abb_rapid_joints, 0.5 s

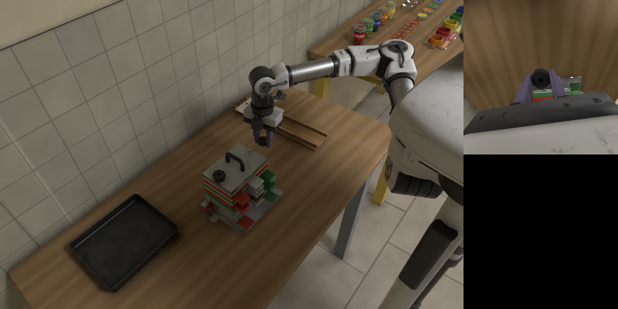R joints 51 99 -90 115 -81 86 -46, 679 53 101, -1 0 -100, -94 -33 1, 32. Torso joints 665. Base. Camera 52 582 856, 60 -39 -70, -60 -80 -7
MoveAbsJ [51.0,99.5,-90.0,115.1,-80.9,86.2,-45.6], vmax, fine, tool0;
g_MoveTo 32.4;
Set_torso [664.8];
Set_base [0.0,0.0,0.0];

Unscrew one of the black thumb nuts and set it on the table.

MoveAbsJ [52.6,95.8,-98.9,113.2,-87.8,79.9,-18.1], vmax, fine, tool0;
g_MoveTo 22.4;
